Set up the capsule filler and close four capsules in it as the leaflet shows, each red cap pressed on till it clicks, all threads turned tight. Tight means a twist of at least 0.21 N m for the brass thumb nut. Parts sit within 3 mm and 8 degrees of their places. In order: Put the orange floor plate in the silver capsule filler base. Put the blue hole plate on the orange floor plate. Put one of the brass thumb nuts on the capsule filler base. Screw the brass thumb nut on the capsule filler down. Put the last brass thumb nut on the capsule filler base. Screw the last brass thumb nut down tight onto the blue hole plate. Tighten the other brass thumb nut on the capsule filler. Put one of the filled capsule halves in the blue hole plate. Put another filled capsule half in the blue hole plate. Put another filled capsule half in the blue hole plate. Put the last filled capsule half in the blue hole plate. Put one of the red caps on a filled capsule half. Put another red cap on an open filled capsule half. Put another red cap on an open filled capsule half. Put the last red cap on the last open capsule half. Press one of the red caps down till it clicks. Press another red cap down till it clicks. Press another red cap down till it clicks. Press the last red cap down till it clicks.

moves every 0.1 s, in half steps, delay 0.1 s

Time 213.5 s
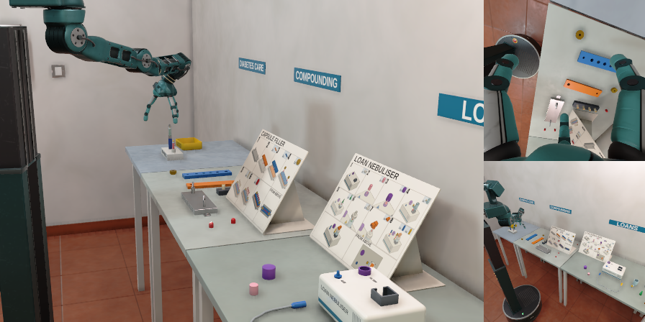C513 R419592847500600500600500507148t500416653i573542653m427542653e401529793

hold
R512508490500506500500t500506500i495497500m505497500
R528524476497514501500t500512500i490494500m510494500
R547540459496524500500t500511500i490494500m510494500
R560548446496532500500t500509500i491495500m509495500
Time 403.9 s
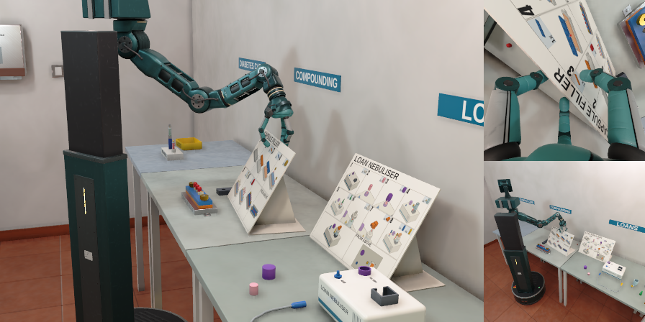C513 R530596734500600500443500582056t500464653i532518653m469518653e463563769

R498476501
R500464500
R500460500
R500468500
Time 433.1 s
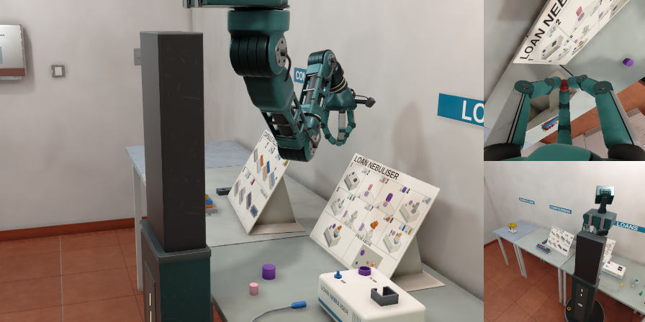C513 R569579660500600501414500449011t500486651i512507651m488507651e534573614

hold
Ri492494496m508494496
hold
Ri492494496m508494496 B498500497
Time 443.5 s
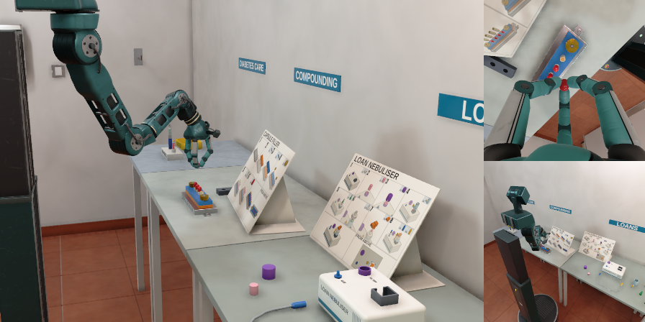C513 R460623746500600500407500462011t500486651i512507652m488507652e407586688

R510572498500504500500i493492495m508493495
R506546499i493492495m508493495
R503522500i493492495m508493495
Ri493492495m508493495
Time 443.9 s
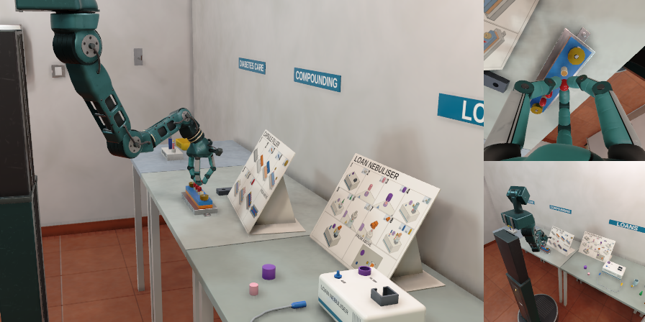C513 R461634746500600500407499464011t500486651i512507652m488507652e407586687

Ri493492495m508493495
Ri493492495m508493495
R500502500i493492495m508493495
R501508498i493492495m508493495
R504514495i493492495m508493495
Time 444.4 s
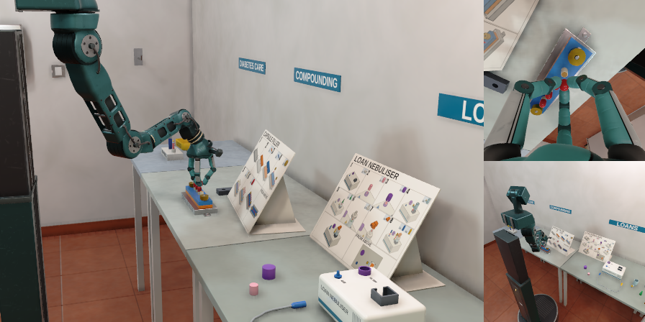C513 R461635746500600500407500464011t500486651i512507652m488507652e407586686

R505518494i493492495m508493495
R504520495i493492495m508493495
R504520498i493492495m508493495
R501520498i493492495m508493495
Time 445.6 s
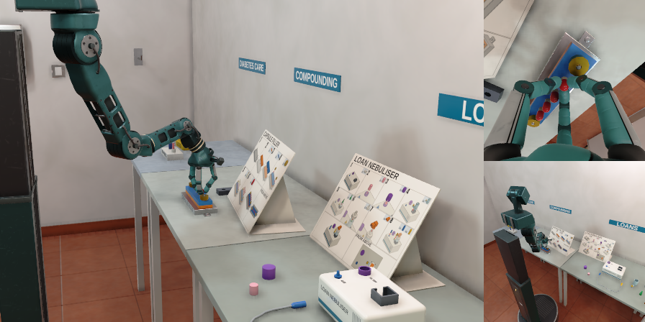C513 R462642745500600500407500464011t500486651i512507652m488507652e407587686

Rt500499500i501500500m499500500
Rt500499500m499501500
Rt500498500i501501500m499501500
Rt500498500i502501500m498501500
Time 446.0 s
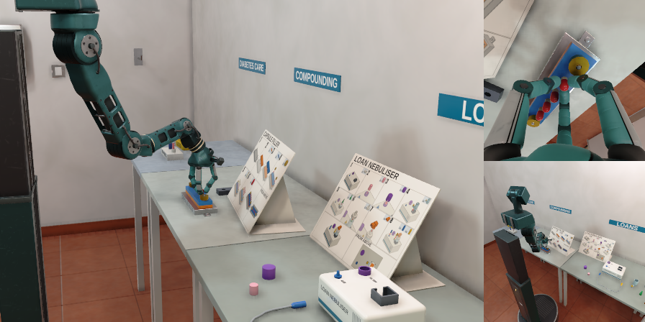C513 R462642745500600500407500464015t500484652i513508652m486508652e407587686

Rt500497500i503502500m497502500
Ri503502500
Rt500498500i503502500m497501500
hold
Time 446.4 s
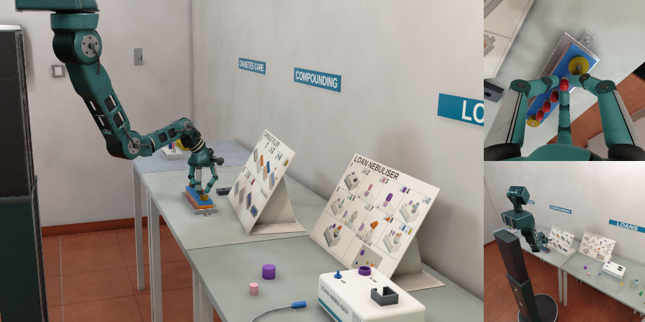C513 R462642745500600500407500464022t500481652i516509652m483510652e407587686

hold
Rt500499501i502501501
hold
Ri502501501
Ri502501501
Rt500498500i504502501m498501500
Ri505503501
hold
Ri505503502
Ri505503502
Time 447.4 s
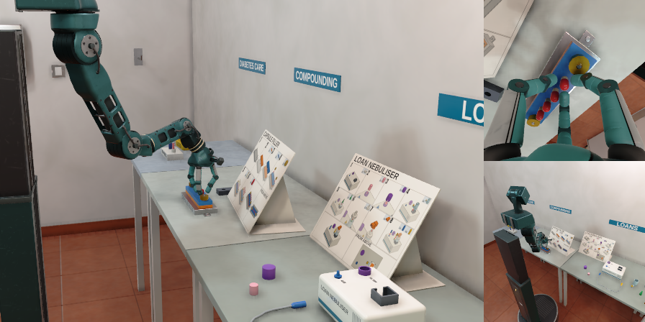C513 R462642745500600500407500464027t500478653i519511652m481511652e407587686

Ri505503502
Ri506503502
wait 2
R503486497
R503470497
R501462498
R498466499i498499499
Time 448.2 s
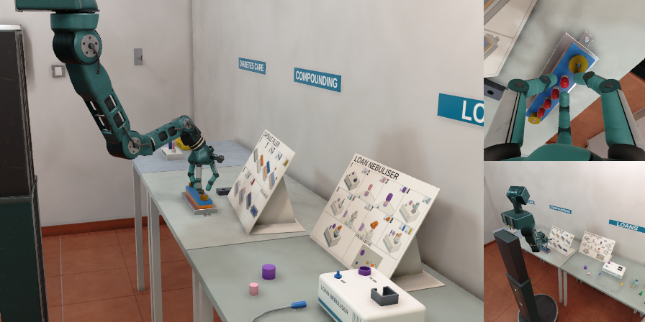C513 R463638744500600500407500464031t500478653i523513654m481511652e407587686

R499480502i496498499
hold
hold
hold
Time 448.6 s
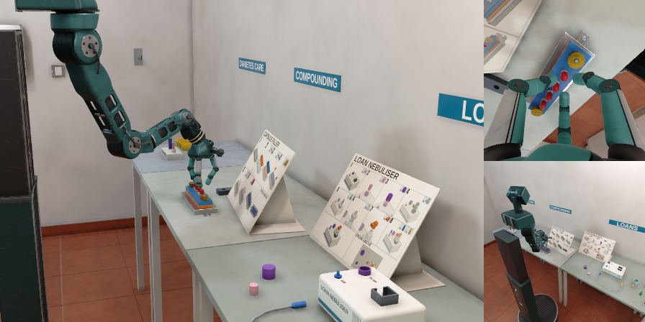C513 R463634745500600500407500464029t500478653i520512653m481511652e407586686

Rt500503500i497498500m502499501
R500502500501500498500t500505500i495497500m504498500
R500504500t500505500i495497500
R498504499t500505500i495497500m505497500
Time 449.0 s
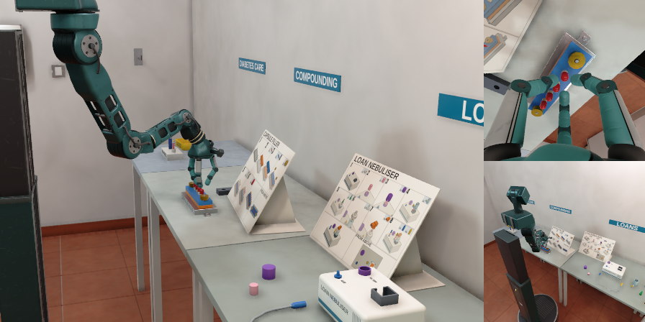C513 R463635745501600500407501464020t500482653i516509653m483510652e407587686

R500504500t500505500i495497500m504497500
R500504500t500505500i495497499m504497500
R500504500t500505500i494497500m505497500
R500506500t500505500i495497500m505497500
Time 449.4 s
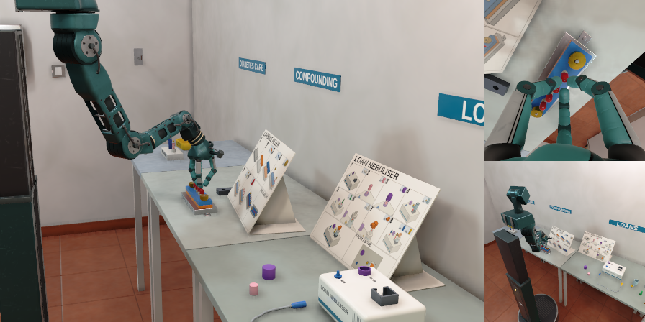C513 R462635745501600500407501464008t500488653i510506653m488507653e407587686

R500508500t500505500i495497500m505497500
R500510500t500505500i495497500m505497500
R498516499i498499499m503498499
R498520499t500505497i493496496m506497496
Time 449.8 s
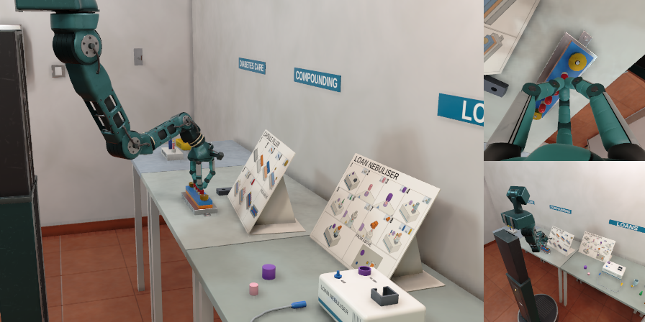C513 R462638745501600500407501464000t500492653i507504654m492504654e406587685

R498522499t500508496i490494494m509495495
R498530496t500506497
R498532496t500506497
R497534497
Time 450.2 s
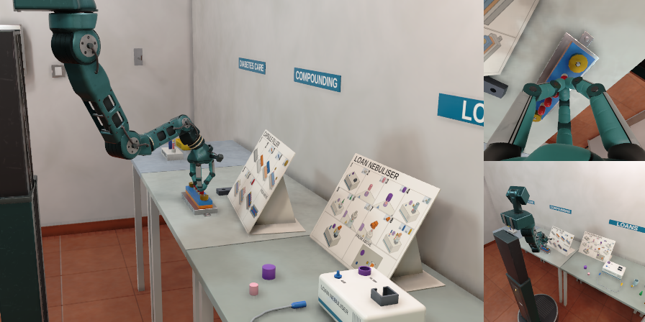C513 R462639744502600501407502464000t500494652i507504653m492505653e406587685

hold
R500528497
R500516497
R500502500497500503500
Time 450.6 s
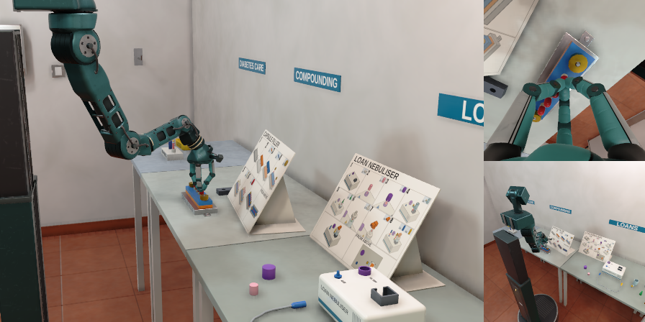C513 R462639744501600501407502464000t500494652i507504653m492504653e406587685

R502488501
R502478501
R500480500
Rt500506497i490494494m510494494
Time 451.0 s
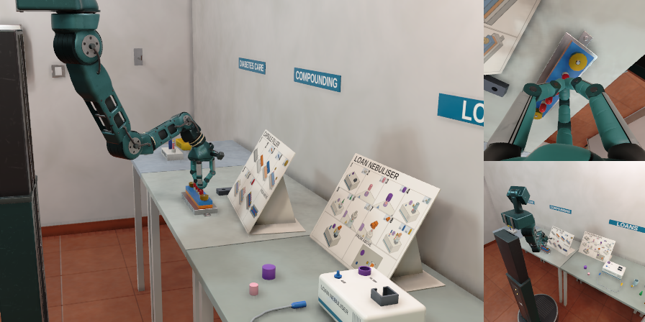C513 R463636745500600500407500464000t500494652i506504653m493504653e407587686

Rt500508496i488493493m511494493
Rt500509496i487493492m512493493
Rt500510495i486492491m513492492
Ri485491490m514492491
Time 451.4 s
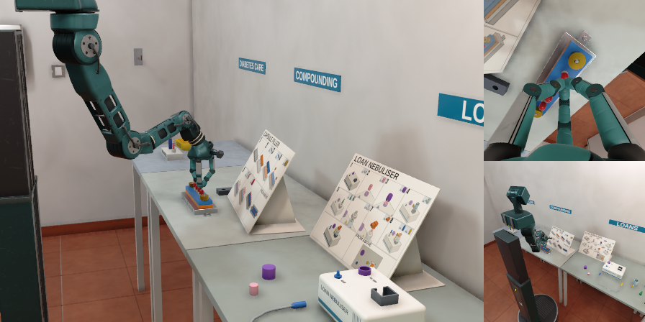C513 R463635745500600500407500464000t500494652i506504653m493504653e407587686

R495500516t500508496i487493492m511493493
R485498544t500503498i494496496m505497497
R484502549
R490510528t500503498i494497497m505497497
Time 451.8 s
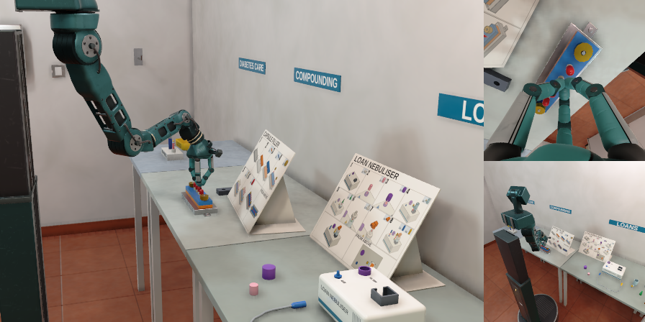C513 R460636752500600500407500464000t500493652i507504653m493504653e407584690

R497518507m505497497
R500520497
R499520494
R499526494t500506497i491495494m508495495
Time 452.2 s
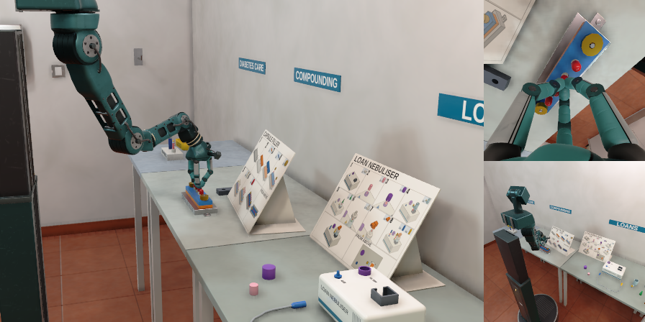C513 R460638753501600501407501464000t500493652i507504654m493504653e407584691

R498532496
R498534496
R498534496i490494495
R498530496t500506498m509495495
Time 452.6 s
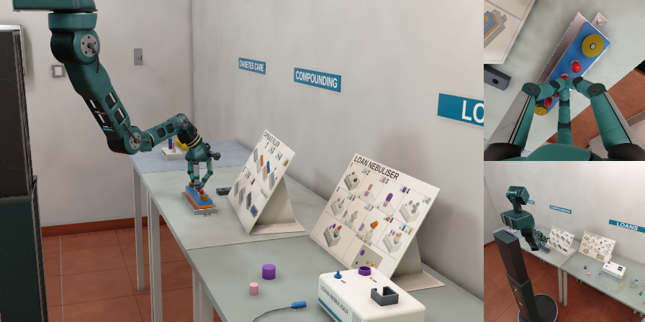C513 R460639753502600502407502464000t500493652i507504653m492504653e407584691

R498522496
R500508497
R500494500
R502482501
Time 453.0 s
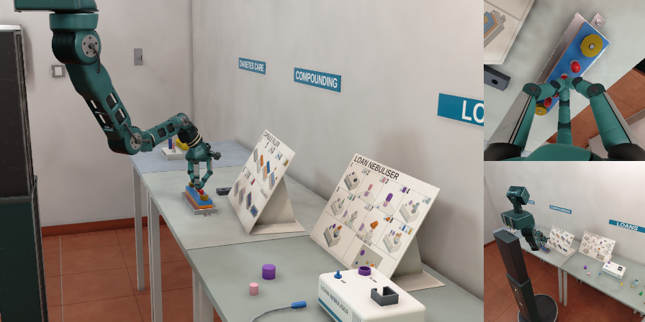C513 R460638752500600501407501464000t500494652i506504653m492504653e407585691

R500478500t500506497
Rt500507497i490494494m510494495
Rt500508496i489493493m511494494
Rt500509495i487493492m512493493
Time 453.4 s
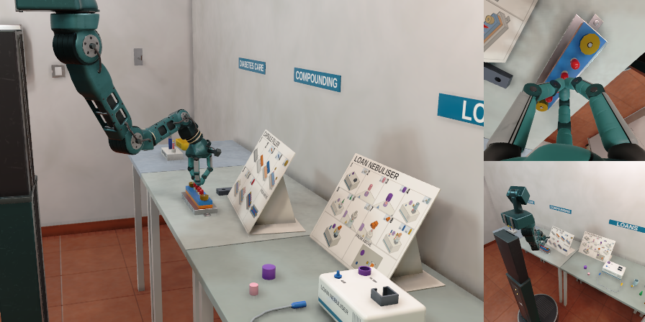C513 R460635752500600500407500464000t500493653i506504653m493504653e407584691

R502500501t500510495i486492492m513493493
Ri485491491m514492492
R499500504t500511494i484491490m515492491
R490500528t500506497i492495495m507496496
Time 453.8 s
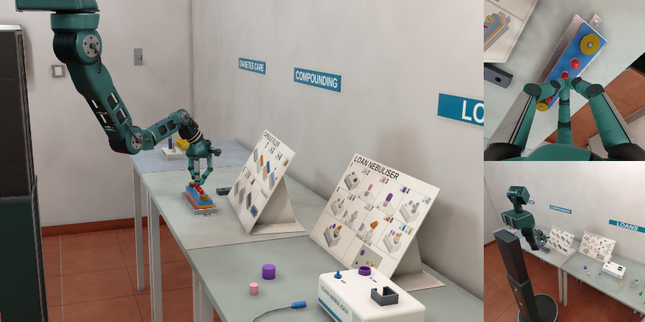C513 R460635753500600500407500464000t500493653i506504654m494504653e407584691

R483500550t500504498i494497496m505497497
R489506540t500503498m505497497
R496514515m505497497
R499518502
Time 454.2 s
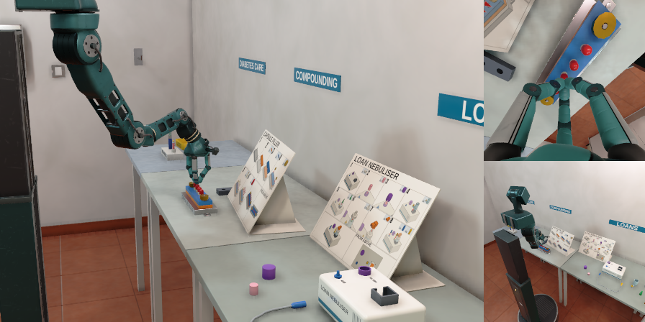C513 R458637760500600500407500464000t500493653i507504653m493504653e408581696

R498520496
R499522494i494497497
R499530494t500506497i491495495m508495495
R498534496
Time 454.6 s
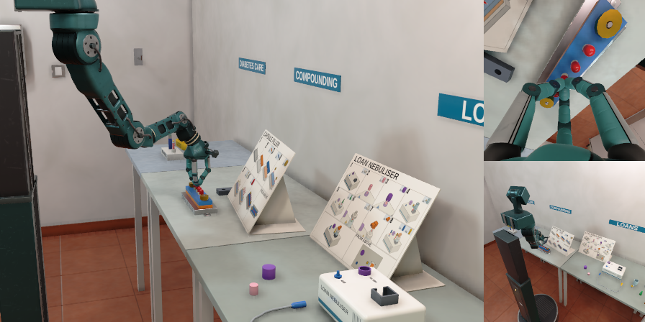C513 R458638760501600502407502464000t500493652i507504653m493504653e408581696

R498534496
Ri490494495
R499528494
R499516494
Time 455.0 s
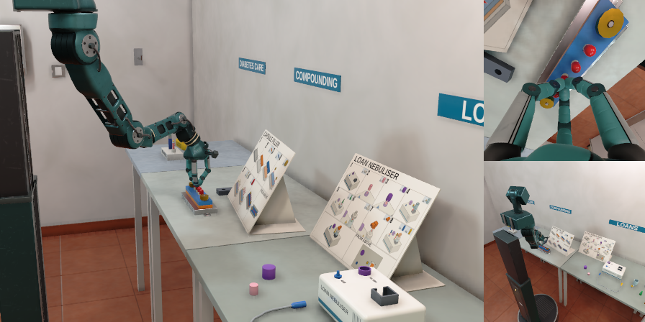C513 R458639760501600502407502464000t500493652i507504653m493504653e408581696

R500502497
R502488501
R502478501t500507497
R500480500
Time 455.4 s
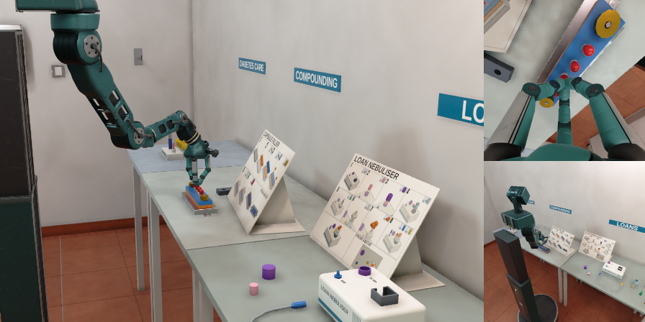C513 R458637760500600500407500464000t500493652i506504653m494504652e408581696

R500490497t500508497i489494494m509495495
Rt500509496i488493493m511494494
Rt500510495i487492492m512493493
Ri486492491m513493492
